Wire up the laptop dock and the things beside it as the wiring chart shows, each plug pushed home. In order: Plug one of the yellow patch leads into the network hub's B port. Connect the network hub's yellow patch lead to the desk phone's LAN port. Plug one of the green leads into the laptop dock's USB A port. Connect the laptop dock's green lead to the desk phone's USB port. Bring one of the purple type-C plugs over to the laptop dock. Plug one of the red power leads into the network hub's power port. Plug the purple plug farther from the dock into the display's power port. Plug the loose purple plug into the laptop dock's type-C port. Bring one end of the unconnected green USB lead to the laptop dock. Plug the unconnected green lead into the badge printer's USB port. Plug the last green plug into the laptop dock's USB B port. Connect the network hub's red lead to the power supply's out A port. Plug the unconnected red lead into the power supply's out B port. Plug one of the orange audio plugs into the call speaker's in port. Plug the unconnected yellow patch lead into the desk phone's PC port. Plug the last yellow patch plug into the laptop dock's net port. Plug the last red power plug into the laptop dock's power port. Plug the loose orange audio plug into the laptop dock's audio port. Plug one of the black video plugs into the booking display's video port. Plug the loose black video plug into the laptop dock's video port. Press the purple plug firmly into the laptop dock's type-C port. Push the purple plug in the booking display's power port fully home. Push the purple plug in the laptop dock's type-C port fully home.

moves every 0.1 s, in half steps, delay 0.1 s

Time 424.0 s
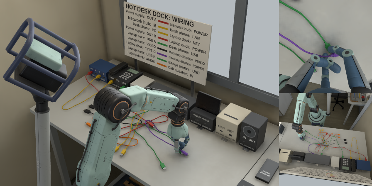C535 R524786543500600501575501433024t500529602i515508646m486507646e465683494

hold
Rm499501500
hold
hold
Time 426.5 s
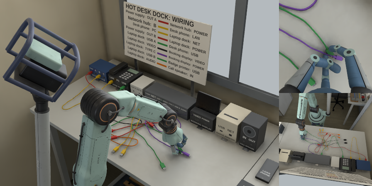C535 R523787545521595523575500433028t500528602i517509646m483509646e455678486

hold
hold
R499500498499500503500
R497498495498498504500
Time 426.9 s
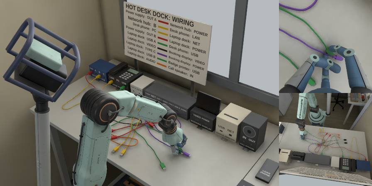C535 R523787545520595523575500433028t500528602i517509646m483509646e455678486

R501494495491498508500
R508492493485496514500
R516494491481494516500
R522496487480494517500
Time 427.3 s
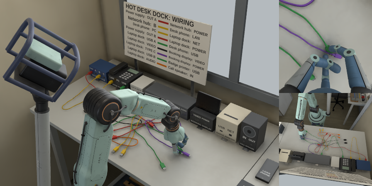C535 R524786543513598516576501435028t500529602i517509646m483509646e457679488

R526500485481494518500
R526504485484494516500
R523506484486496513500
R519508484489496509500
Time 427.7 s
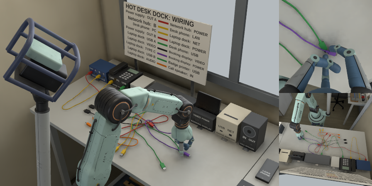C535 R529786540500600503579502439028t500528602i517509646m483509646e465683493

R511508491
R503508498
R500506500
R498502501498500501500
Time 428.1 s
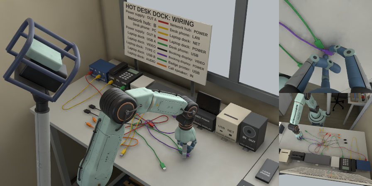C535 R531788538497600500580502440028t500529602i517509646m483509646e469685495

hold
R501500502
hold
hold
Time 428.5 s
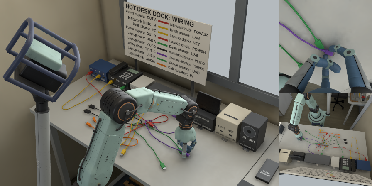C535 R531788538496600499580502440028t500528602i517509646m483509646e469685496

R502502499
R502504499
R502504499
hold
hold
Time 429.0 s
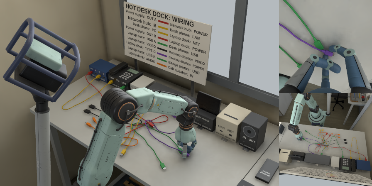C535 R531789538496600499580502440028t500528602i517509646m483509646e470686496

hold
Ri492496500m508495500
hold
hold
Ri492496499m508496498
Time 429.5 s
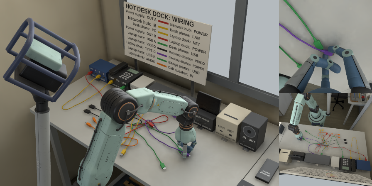C535 R531789538496600499580502440023t500529602i513507647m487507647e470686496

Ri488495498m512496497
Ri484494496m516496495
Ri482494494m519496492
Ri481495490m522497488
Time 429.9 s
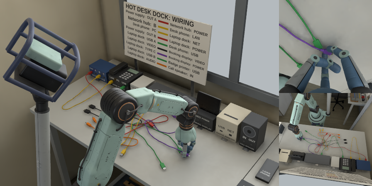C535 R531788538497600499580502440020t500528602i511505649m487505649e470686496

Ri482497490m522499489
hold
hold
hold
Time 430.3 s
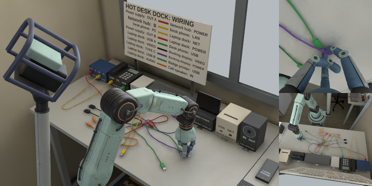C535 R531788538497600499580502440019t500528602i511504649m488504649e470686496

R500496500
R500488500
R504478502
R509470508
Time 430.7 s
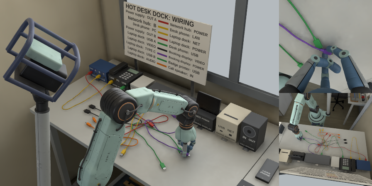C535 R531787538496600499580502440020t500529602i512504649m488505649e469685495

R518470519500494500500
R527476531501484497500
R529486534502470496500
R526492533502456496500
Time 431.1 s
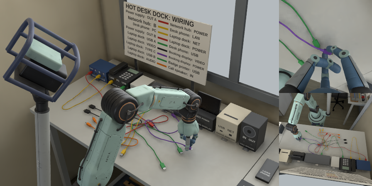C535 R535781542497600499583502444019t500528602i512504649m488505649e471686497

R523496531502450496500
R522498529504446495500
R518500527504446495500
R517498525504446495500
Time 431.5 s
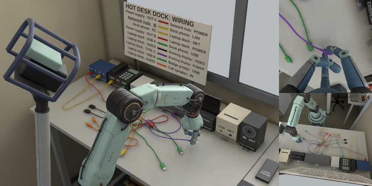C535 R541780549500600501598500478020t500528602i512504649m488505649e474689500

R517498525505446497500
R517500525505446497500
R518502527505446497500
R516502528506446499500
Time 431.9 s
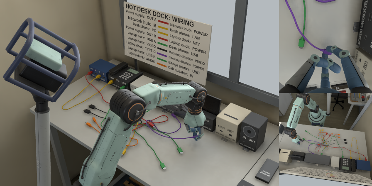C535 R545779555502600505598497519020t500529602i512504649m488505649e477692502

R516502528506448499500
R518502531506446499500
R520504535507450500500
R521506536505458501500
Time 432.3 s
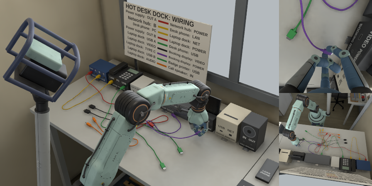C535 R548780561500600509582495557019t500528602i512504649m488505649e481696505

R520506535503474501500
R516504532502490499500
R510504522502498499500
R507502512
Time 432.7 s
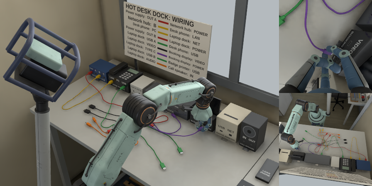C535 R553781569497599512568494573020t500529602i512504649m488505649e487703510

hold
R501500502
hold
hold
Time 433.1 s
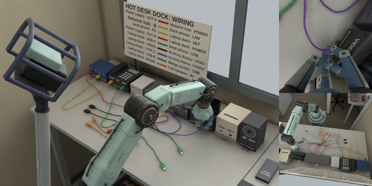C535 R554781570497599512568493573019t500528602i512504649m488505649e488704511

hold
R502500503500502496500
R504500507499504491500
R504500507501504490500
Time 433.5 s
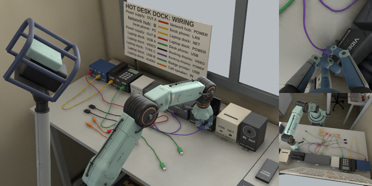C535 R554781571499599512568492572020t500528602i512504649m488505649e487704511

R504502507503504489500
R504502507
R503502505
R502502503499500498500
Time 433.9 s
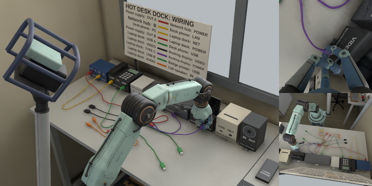C535 R555782573505599513569487571020t500529602i512504649m488505649e486703511

hold
hold
hold
R503498501
R504498502
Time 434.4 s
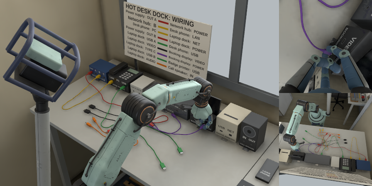C535 R555782573506599513569487571019t500528602i512504649m488505649e486703511

R502500503
R502500503
R502500503
R502500503
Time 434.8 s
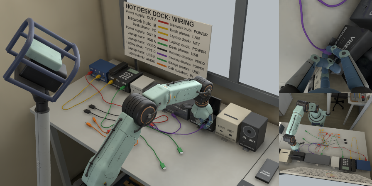C535 R556781573506599513569487571019t500529602i512504649m488504649e486704511

hold
hold
hold
hold
hold
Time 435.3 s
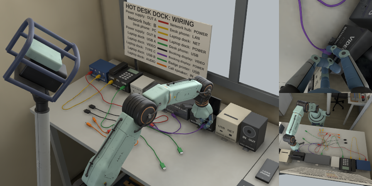C535 R556781574506599513569487571019t500528602i512504649m488504648e486704512

R501502502502500499500
R501502502505500497500
R501500502506500494500
R501500502508500493500
